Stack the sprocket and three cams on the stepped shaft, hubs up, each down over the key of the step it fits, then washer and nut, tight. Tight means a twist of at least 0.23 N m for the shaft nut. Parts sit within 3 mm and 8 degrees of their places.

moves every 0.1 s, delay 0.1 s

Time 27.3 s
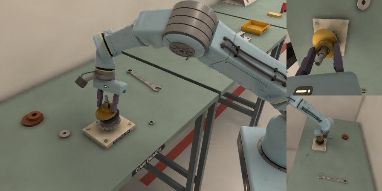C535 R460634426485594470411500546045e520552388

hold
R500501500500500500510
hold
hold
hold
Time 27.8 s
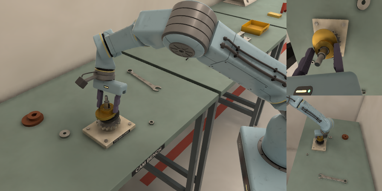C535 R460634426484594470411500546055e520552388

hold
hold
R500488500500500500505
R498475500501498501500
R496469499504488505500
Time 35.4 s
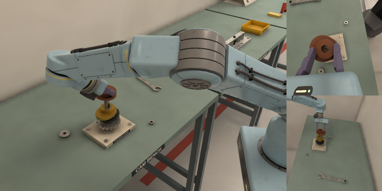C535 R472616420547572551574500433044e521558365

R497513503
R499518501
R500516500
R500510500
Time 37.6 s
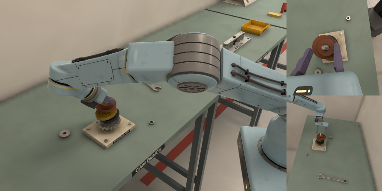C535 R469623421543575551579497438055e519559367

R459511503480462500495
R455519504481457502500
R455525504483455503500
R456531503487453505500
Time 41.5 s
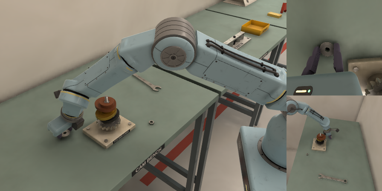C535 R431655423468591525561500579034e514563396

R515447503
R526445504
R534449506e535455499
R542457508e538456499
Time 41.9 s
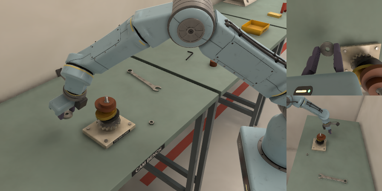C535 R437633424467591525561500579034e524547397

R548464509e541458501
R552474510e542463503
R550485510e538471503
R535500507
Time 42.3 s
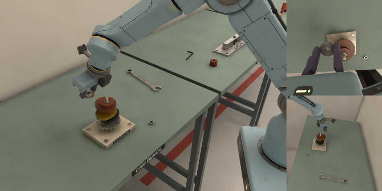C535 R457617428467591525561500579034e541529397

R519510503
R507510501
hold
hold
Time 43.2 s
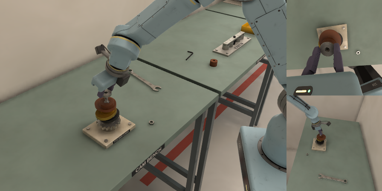C535 R468619429468591525561500579034e547525397

R500503500
R500505500
R500508500
R500510500
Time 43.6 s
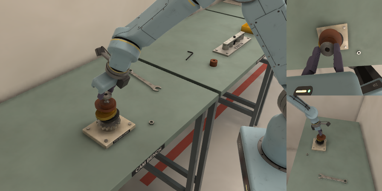C535 R468621429468591525561500579034e546525397

R500511500
R500509500
R500505500
hold
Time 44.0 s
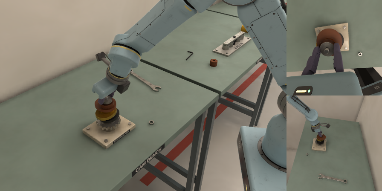C535 R468625429468591525561500579034e544527397

hold
R500502500500500500511
hold
R500501500
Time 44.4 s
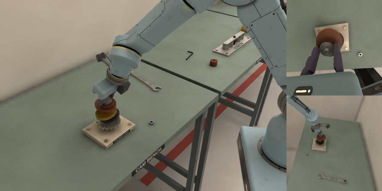C535 R468626429467591525561500579039e544527397

hold
hold
hold
R501491501
R504483503499501499500
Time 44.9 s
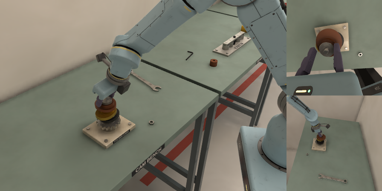C535 R468625429468591525561500579045e544527397

R516486505496503498500
R529496505494505496500
R542510507491507493500
R550523508490508491486
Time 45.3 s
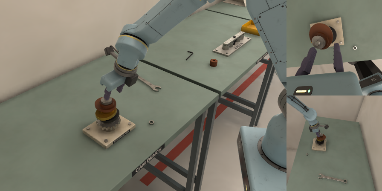C535 R477621431473594521565502576045e550523400

R552533509489510490500
R548538507489510490500e499505528
R539544506490510490500e489512530
R531546505491509490500e483518532
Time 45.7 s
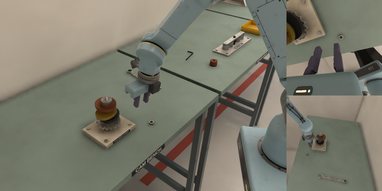C535 R498636434489599508576503565031e553522410

R519540502493507492500e481520526
R509528501496505495500e484517516
R502515500
hold
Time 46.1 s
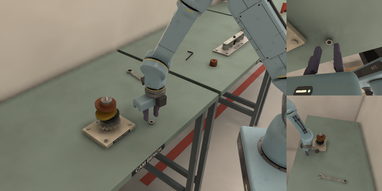C535 R505652435500600500582500557031e545530420

R500500500
hold
R500501500500500500495
R499506499
R499511497
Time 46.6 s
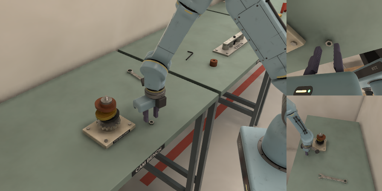C535 R505652435500600500582500557030e545531421

R498510498
R499506499
R499505500
R499504499
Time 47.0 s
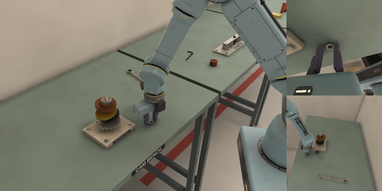C535 R505656434500600500582500557026e542533421

R499502500
R500501500
R500500500500501500474
hold
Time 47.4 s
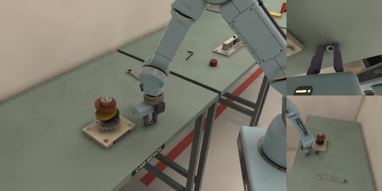C535 R504657434500600500582500557026e541534421

R500500500500500500500
hold
hold
hold
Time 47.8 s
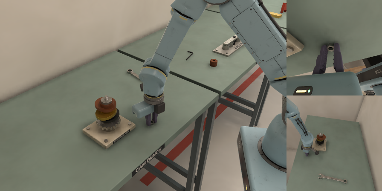C535 R504657434500600500582500557016e541534421

hold
hold
R500486500
R498471500
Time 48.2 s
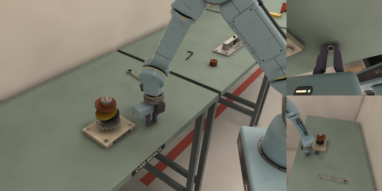C535 R504657434500600500582500557016e541534421

R493455498
R485445497
R475442495
R467446493e509490484
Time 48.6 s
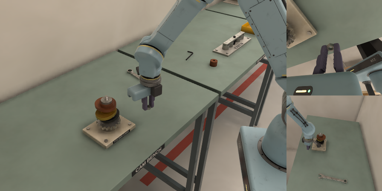C535 R500636433500600500582500557016e551525417

R459454490
R453461488
R449472489
R449483489
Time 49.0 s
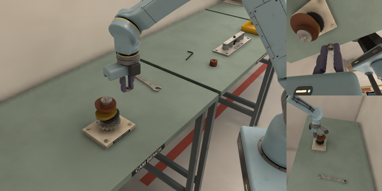C535 R481616429500600500582500557016e551524412

R463498492
R480509495500499500500
R492510498
hold
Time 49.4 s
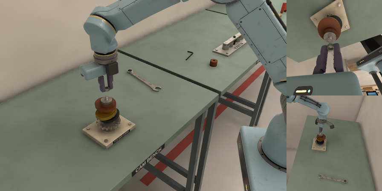C535 R468616426500600500582500558016e541531411

hold
hold
R499507500
R499513500
R499513500
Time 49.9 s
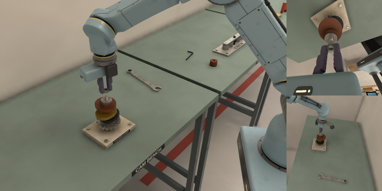C535 R468617426500600500582500558016e540532411

R500508500
R500507500
R500508500
hold
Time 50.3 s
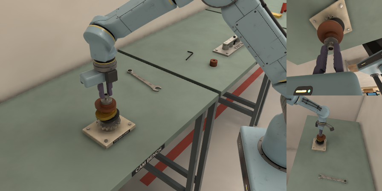C535 R467622426500600500582500558016e538533412

R500502500
hold
hold
R500502499500512500500
R501501498500526500500
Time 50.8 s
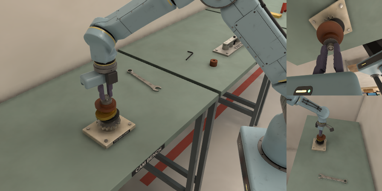C535 R468622426500600500583500556016e538533412

R501501497501540500500
R501501496501551500500e496500480
R500501496500556500500e495501478
R499501496500558500500
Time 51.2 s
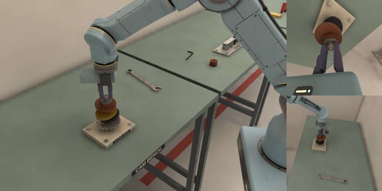C535 R468623424500600500600500495016e537533407

R498501496501558500500
R497501497501558500500
R496501497501559500500
R496501498501559500500
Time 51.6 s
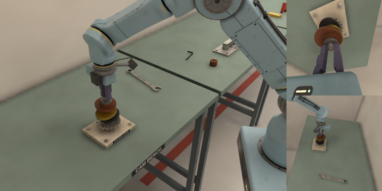C535 R467623423500600499559500419016e535534398

R496501499501557500500e491509477
R495501500501558500500e490511477
R496501501501559500500e490512479
R496501502501558500500e490512480
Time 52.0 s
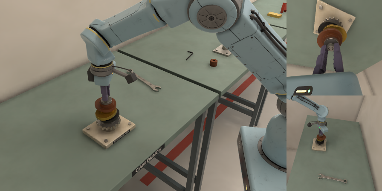C535 R466623423500600500475500403016e532538389

R496501502501558500500e489514480
R497501503501558500500e489515480
R498501503500558500500
R499501504500559500500
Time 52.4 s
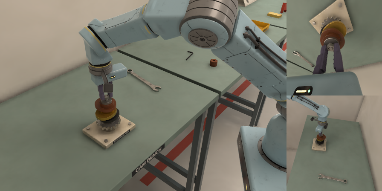C535 R464623424500600500410500457016e527543381

R500501504501559500500
R501501504501558500500e490521481
R502501503500557500500e489523481
R502501503500559500500
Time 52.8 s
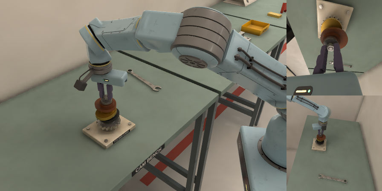C535 R464623425500600500409500542016e523551373

R503501502501559500500
R504500501501557500500
R504500500501558500500
R504500500501559501500
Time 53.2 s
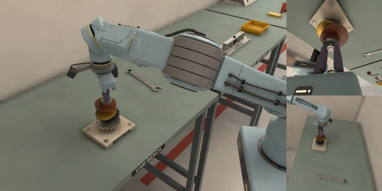C535 R465623427500600500476500597016e519560367

R504500498501558501500e491530485
R504500497500558500500e491532487
R503500496500557500500
R503500496501557500500
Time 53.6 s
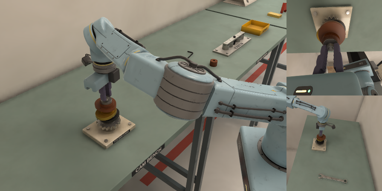C535 R467623426500600500559500580016e515573361

R502500495501558500500
R501500495501557500500
R500500495500548500500e492537498
R500501496500535500510
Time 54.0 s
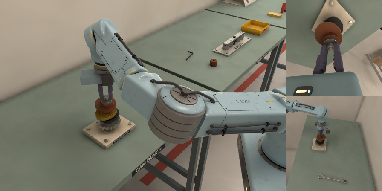C535 R468623425500600500600500509016e512585358

R499501497501520500500
R499501498501507500500
R499501499500501500500
R499500500
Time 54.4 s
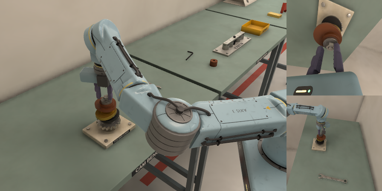C535 R468623424500600500598500482026e510594358

hold
hold
R502500502500487500500
R504500503500473500500
R503500504499459500500
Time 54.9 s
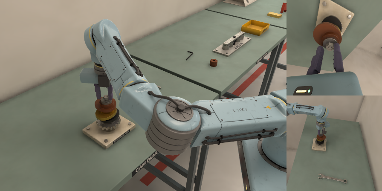C535 R468623424500600500600500496026e511593358

R500500506499448500500
R498500507500443500500
R496499506500443500500e506473507
R495499504500443500500e506474509
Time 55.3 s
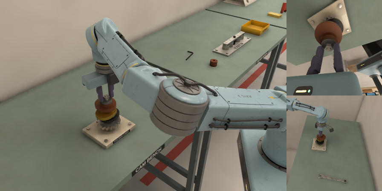C535 R468623427500600500574500567026e513581359

R495500503500443500500e507473509
R494500501500443500500e507473511
R493500501499442500500e508473513
R494500500499443499500e507476514
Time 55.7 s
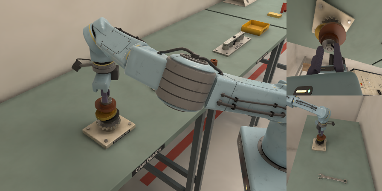C535 R466623428500600500497500600026e516569363

R495499498500443500500
R495499496500442500500
R496499496500442500500
R496500495500443500500
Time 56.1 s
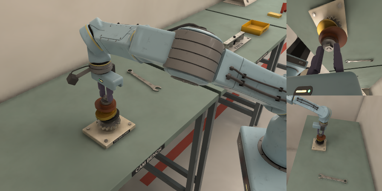C535 R463623427500600500421500561026e519558369

R498500494500444499500e509482513
R499500493500443499500e509483512
R501500494500442500500e510482514
R503499494499442500500e511482515
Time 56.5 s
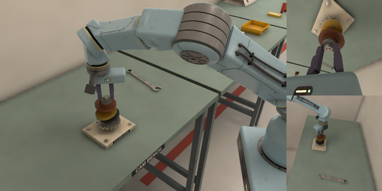C535 R463623424500600500402500479026e524550375

R504499495500442499500
R504500496500442500500
R505500497500442500500
R506500498500444500500
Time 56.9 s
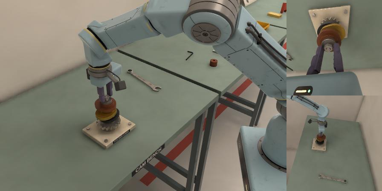C535 R464623422500600500454500411026e528542383

R506500498500443500500e509488516
R507500501500442499500
R506500502500443499500
R505500504499443500500
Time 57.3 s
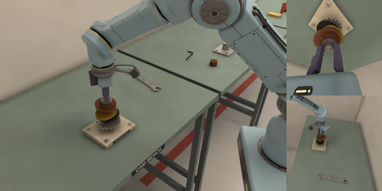C535 R467623422500600500538500407026e533536390

R505500504499443500500
R504500505500443500500e507495519
R502500506500443500500e506497518
R501500506499444500500e505498519
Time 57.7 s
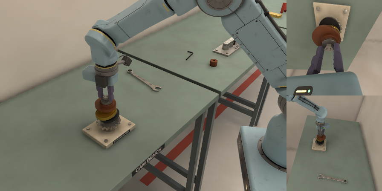C535 R469623423500600500595500469026e536533400

R500500507499444500500
R499500506500445500500
R498500506500447500500
R496500503499458500500
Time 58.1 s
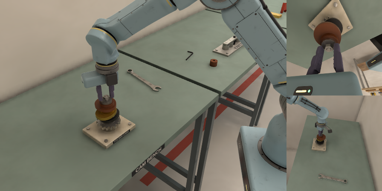C535 R469623426500600500586500550026e538533408

R496500500499474500474e500504514
R497500498500487500500e500503510
hold
hold
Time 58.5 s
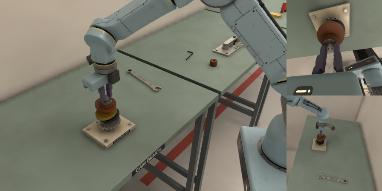C535 R467623426500600500564500577017e539534414

R500500500
hold
hold
hold
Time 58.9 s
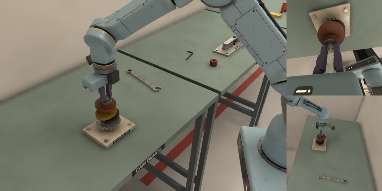C535 R467623426500600500564500577016e539534415

R501500500500516500500
R501500498500533500500
R501500497500545500500
R501500497500553500500
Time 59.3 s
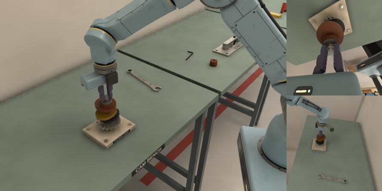C535 R468623426500600500585500552016e538534413

R500500496500556500500
R499500496501556500500
R499500496501556500500e494501478
R498500496501556500500e494502477
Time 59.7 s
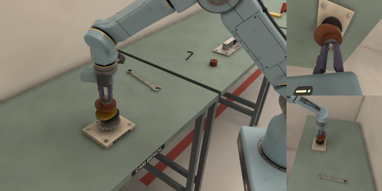C535 R468623424500600500596500471016e537534405

R497500497501557500500e493504478
R496500497501557500500
R496500498501559500500
R495500499501559500500
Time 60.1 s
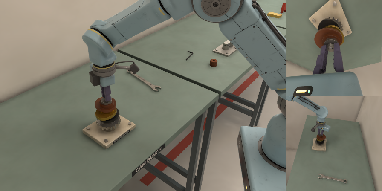C535 R467623423500600500540500408016e534535396

R495500500501560500500e491510478
R495500501501559500500e491512478
R496500502501559500500e490513479
R496500503501559500500e490513480
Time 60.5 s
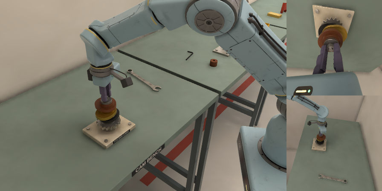C535 R465623423500600499453500412016e530539388

R497500503501559500500e490514480
R498500504501559500500
R499500504501559500500
R500500504501558500500
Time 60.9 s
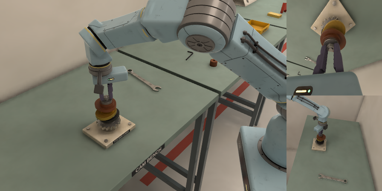C535 R464624424500600500402500482016e526545379

R501500504501559500500e490520481
R502500504501559500500e489522481
R502499503501558500500e490522482
R503499502501558500500
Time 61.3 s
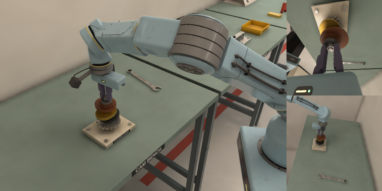C535 R464624426500600500425500566016e522553372

R504499501501559500500
R504499500501558501500
R504499499501559501500e491528485
R504499498500559500500e491530486
